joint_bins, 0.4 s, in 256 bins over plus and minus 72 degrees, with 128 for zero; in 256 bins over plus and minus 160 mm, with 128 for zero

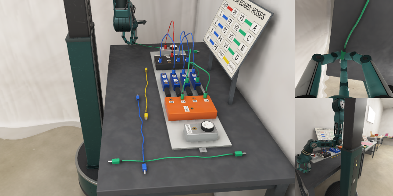R joints -85 -4 102 -8 -59 -166, 123 340 33, -2 0 -100, -30 -95 0, 8, tips 0 -17 151, 8 5 149, -10 6 150. Torso joints 791. Base. Camera 75 -1262 647, 8 84 -54, 100 -10 0

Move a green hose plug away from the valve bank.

126 128 124 127 131 129 0 128 123 134 137 132 135 120 132 136 128 128 128 128
